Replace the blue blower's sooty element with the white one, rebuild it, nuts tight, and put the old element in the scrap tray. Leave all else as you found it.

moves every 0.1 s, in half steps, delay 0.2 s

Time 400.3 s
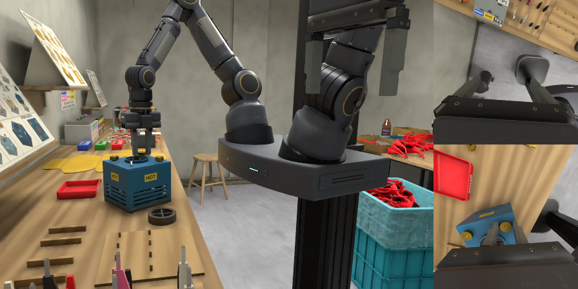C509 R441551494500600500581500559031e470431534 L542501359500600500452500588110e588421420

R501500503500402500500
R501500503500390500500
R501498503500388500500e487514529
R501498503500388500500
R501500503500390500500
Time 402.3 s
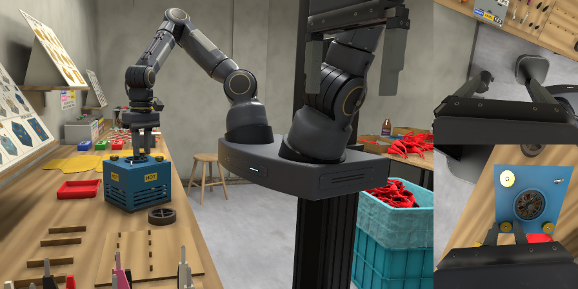C509 R441551494500600500448500415031e459445554 L542501359500600500452500588110e588421419

hold
hold
hold
R502500501500502500479
hold
hold
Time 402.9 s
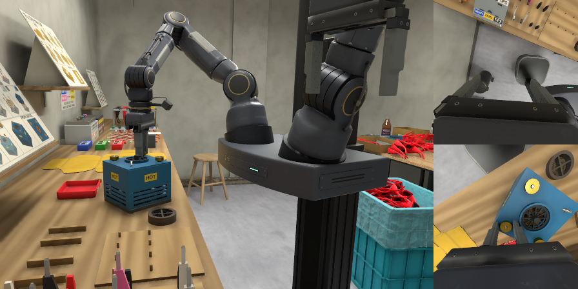C509 R441551494500600500485500401031e458447555 L542501359500600500452500588110e588421419

hold
hold
hold
R502498501500522500500
R502498501500564500500e506492494
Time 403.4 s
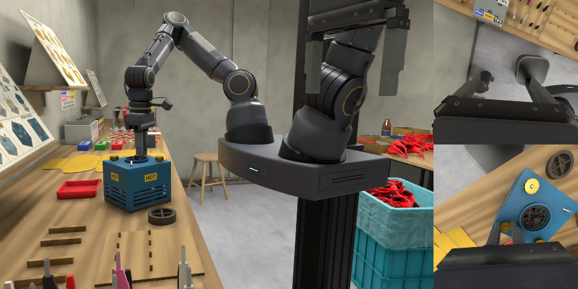C509 R441552494500600500484500401022e458447555 L542501359500600500452500588110e588421419

R502498501500598500500
R502498501500608500500
R502498501500612500500
R502498501500612500500
R502498501500610500500e508484484
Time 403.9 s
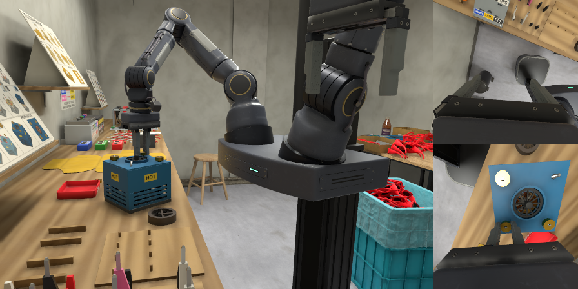C509 R441552494500600500426500433022e460444553 L542501359500600500452500588110e588421420

R502498501500610500500
R502498501500610500500
R502498501500610500500
R502498501500612500500
R502498501500612500500
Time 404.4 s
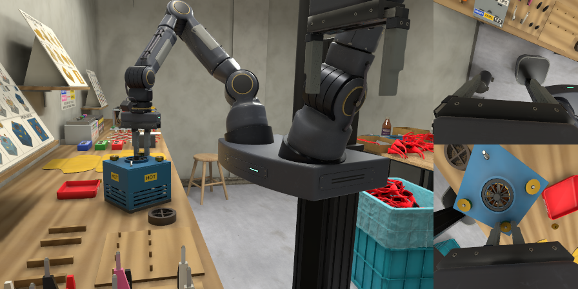C509 R441552494500600500403500523022e462440548 L542501359500600500452500588110e588421420

R502498501500608500500e508488484
R502498501500612500500
R502498501500612500500
R502498501500610500500
R502498501500600500500
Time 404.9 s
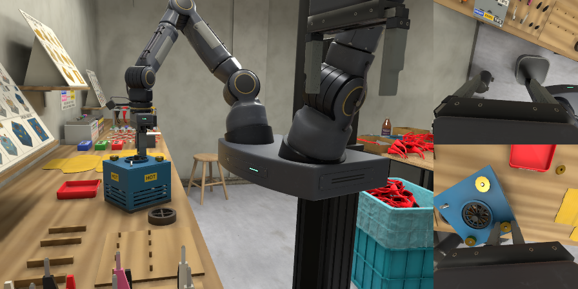C509 R441552494500600500456500590022e465436542 L542501359500600500452500588110e588421420

R502498501500582500500
R502498501500564500500
R502498501500558500500
R502498501500546500500
R502498501500526500500
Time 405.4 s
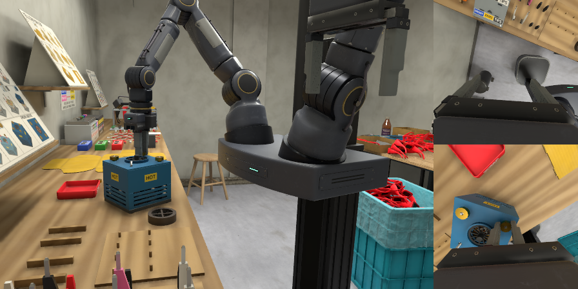C509 R441552494500600500537500593022e468433537 L542501359500600500452500588110e588421420

hold
hold
R502498501498502499510
hold
R502498501500502500500
hold
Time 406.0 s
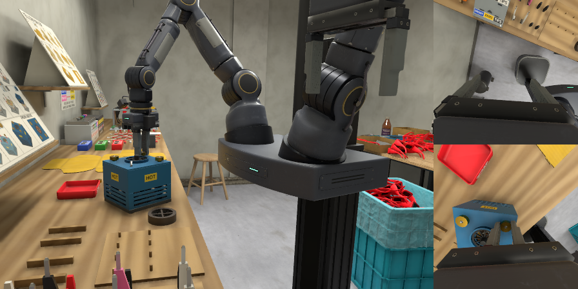C509 R441552494500600500551500586022e468432536 L542501359500600500452500588110e588421420

R501498503
hold
R501496503
R501478503
R499462504500498500500e520490522
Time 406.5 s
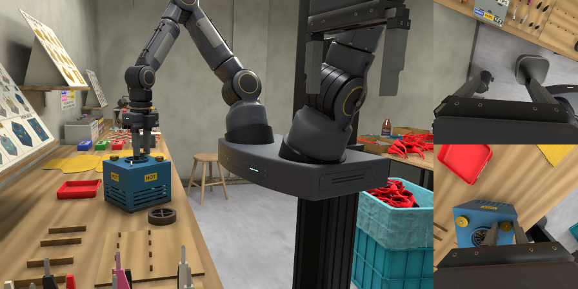C509 R441551494500600500552500586032e468432536 L542501359500600500452500588110e588421420

R488462509500488500500
R477474515500476500500
R467488522500468500500
R463496525500462500503
R463504527500460500500
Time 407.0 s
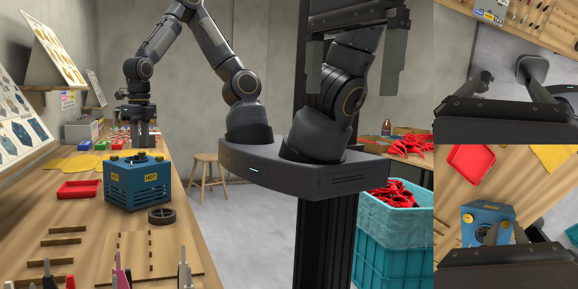C509 R439545496500600500545500589032e471431540 L542501359500600500452500588110e588421420

R463508527500460500500
R463516527500460500500
R461522526499462502500
R461528526499462502500
R460534528500460500500
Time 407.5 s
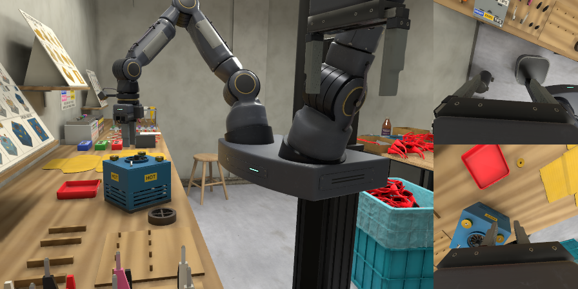C509 R428546502500600500512500599035e468434544 L542501359500600500452500588110e588421420

R461536526500460500500
R461536526500460500500
R461534526499460502500
R463534527500460500500
R463534527500460500500
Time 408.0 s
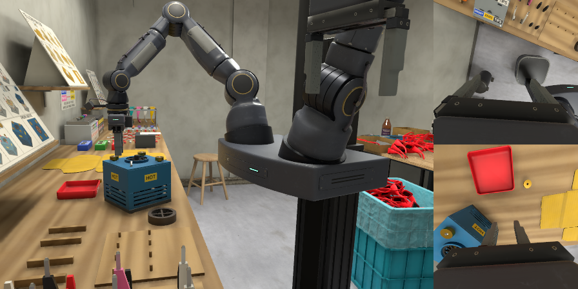C509 R418555508500600500477500597035e460442547 L542501359500600500452500588110e588421420

R463536527500460500500e471542521
R461536526499460502500e473544522
R461536526499460502500e474544518
R461534524499462502500e477544515
R463534525500462500500
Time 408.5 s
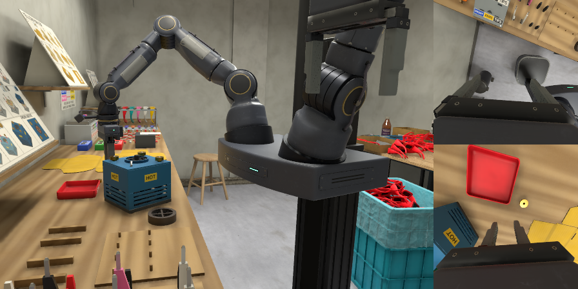C509 R408564515501600500444501583035e452452551 L542501359500600500452500588110e588421420

R463534527502460501500
R463532525501464503500
R472524520499472502500
R483516513500482500500
R492506504500490500500
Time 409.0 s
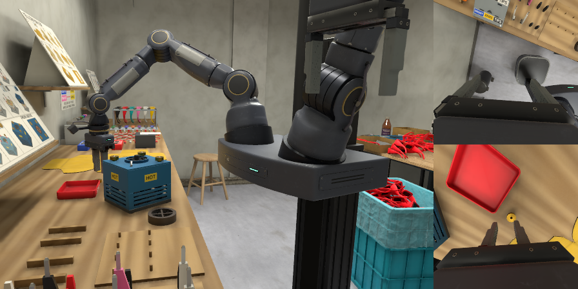C509 R397573521500600500420500559035e447464555 L542501359500600500452500588110e588421420

hold
R502498501
hold
hold
hold
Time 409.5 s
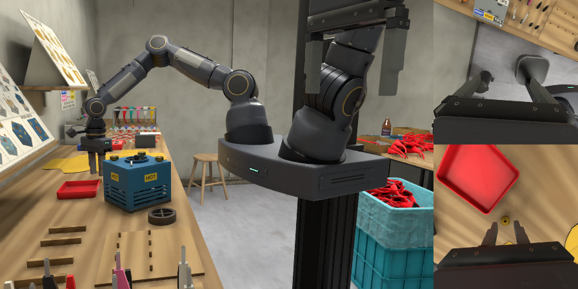C509 R395576523500600500414500552035e445467556 L542501359500600500452500588110e588421420

R503510499
R503524499
R503530499
R503526499
R502516501
R502510501
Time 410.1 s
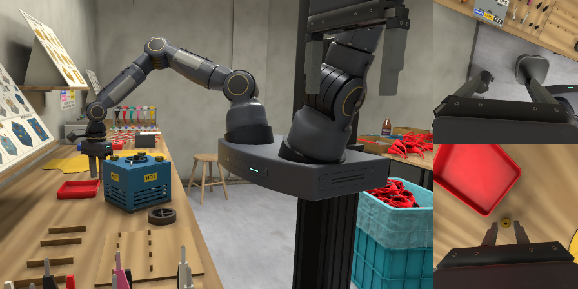C509 R395580523500600500415500552035e444469555 L542501359500600500452500588110e588421420

hold
hold
R502498501499500502475
hold
R502500501
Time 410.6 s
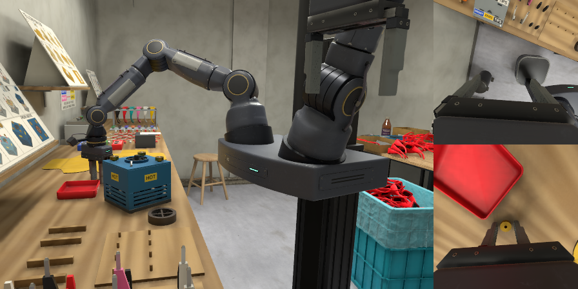C509 R395583522500600500415500552035e443471555 L542501359500600500452500588110e588421420

hold
hold
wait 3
R502478501
R503458499500498500500
R508444490500490500500
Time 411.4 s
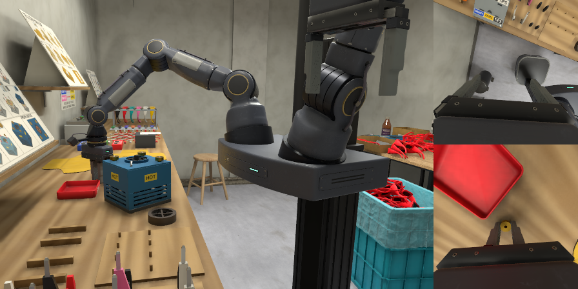C509 R395583522500600500415500552022e443471555 L542501359500600500452500588110e588421420

R518446479500482500500
R529452468500472500500
R533456461500464500500e513474498
R535456457500460500500
R535456457500460500500
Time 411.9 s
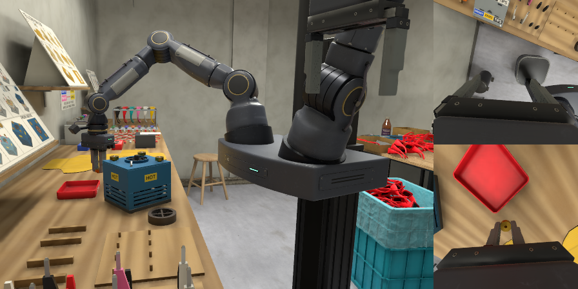C509 R398571519500600500409500542022e447462555 L542501359500600500452500588110e588421420

R535456455500458500500
R537456456501458498500
R537456456500460500500
R537458458500460500500
R535458457500460500500
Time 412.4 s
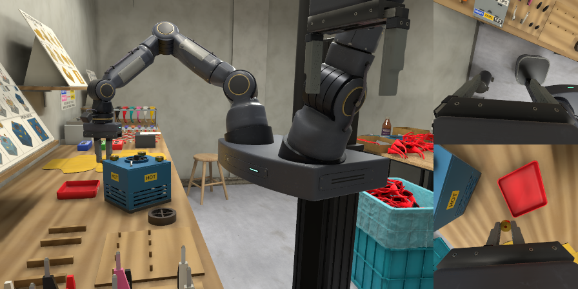C509 R407560508500600500400500507022e451455553 L542501359500600500452500588110e588421420

R535458457500460500500
R535458457500460500500
R537460456500460500500
R538466454501460498500e501494492
R538472454500460500500
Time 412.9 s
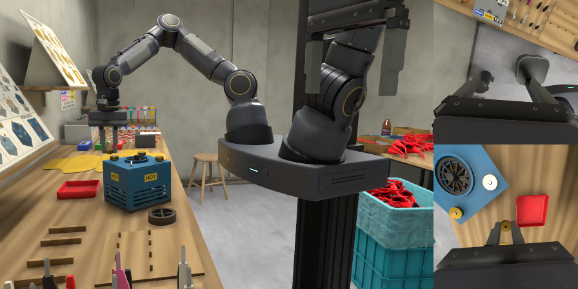C509 R416550496499600500404499471022e454449551 L542501359500600500452500588110e588421420

R535478455500460500500
R534484459500460500500
R534488459498460499500
R534494459498460499500
R536496460500460500500
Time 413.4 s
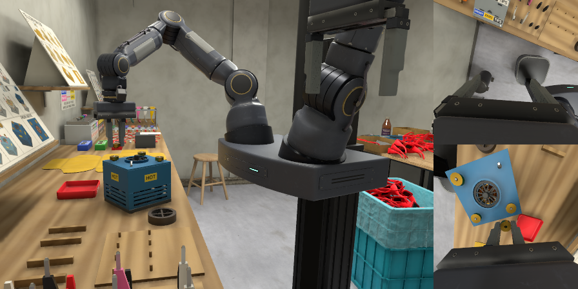C509 R425543485500600500420500440022e454448547 L542501359500600500452500588110e588421420

R537498458500460500500
R537498458500460500500
R535498457500460500500
R535498457500460500500
R535500457500460500500
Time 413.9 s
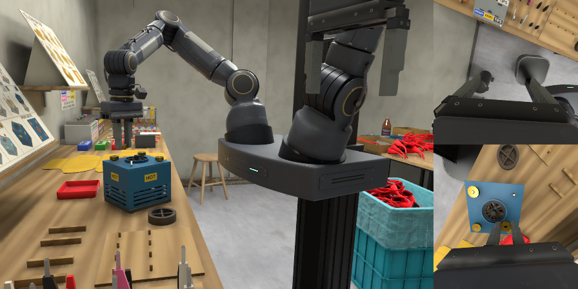C509 R433542474500600500446500416022e452449542 L542501359500600500452500588110e588421420

R536500460500460500500e484518473
R533500463498464499500
R522502474498476499500
R511506487500488500500
R505506498500496500500
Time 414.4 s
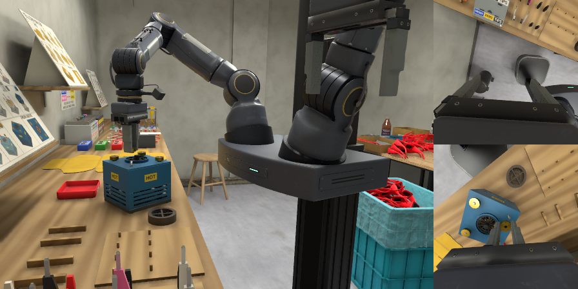C509 R441543464500600500476500403022e449452535 L542501359500600500452500588110e588421420

hold
hold
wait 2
R499500502
R497502501
R495506502
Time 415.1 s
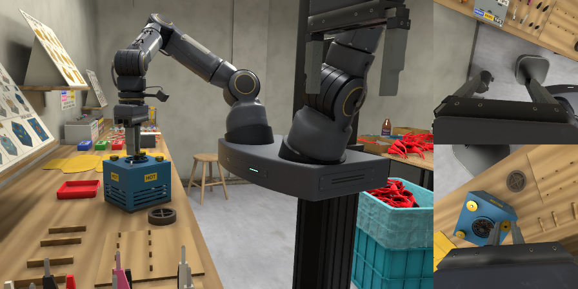C509 R443544462500600500484500401022e448453533 L542501359500600500452500588110e588421420

R495508502
R495508502
R495506502
R497506503
R499508502
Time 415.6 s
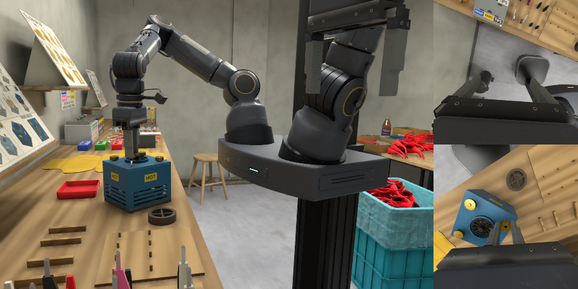C509 R442545462500600500484500401022e447455533 L542501359500600500452500588110e588421420

R502510501
R502510501
R502510501
R501510503
R501510503
